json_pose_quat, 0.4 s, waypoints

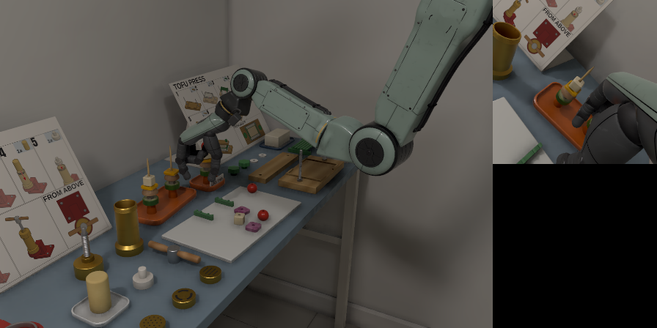R 650 -52 116, 1 0 -100, 97 25 1, 27, tips 19 25 149, 19 88 150, 8 52 90, -13 48 79. Camera 38 876 577, 43 -83 -36, -89 -46 0
{"arm": {"position": [0.650, -0.052, 0.116], "rotation": [0.003, 0.610, 0.792, 0.002], "gripper": 0.027, "thumb": [0.019, 0.025, 0.149], "index": [0.019, 0.088, 0.150], "middle": [0.008, 0.052, 0.090], "ring": [-0.013, 0.048, 0.079]}}

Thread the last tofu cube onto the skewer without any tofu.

{"arm": {"position": [0.540, -0.058, 0.072], "rotation": [0.001, 0.558, 0.830, 0.000], "thumb": [0.019, 0.024, 0.149], "ring": [-0.013, 0.049, 0.079]}}
